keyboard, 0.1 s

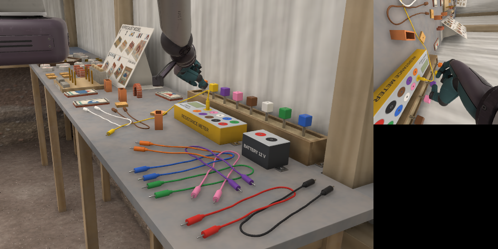R 43 222 1047, 64 66 38, -51 0 86, 10, tips 17 30 106, 18 65 108, 6 44 72, -10 40 64, -21 39 58. Base. Camera 352, 0 31 95, 100 -1 0

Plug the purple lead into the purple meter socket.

> d3 r4 s14 k3 q5 j3 little 0 0 2
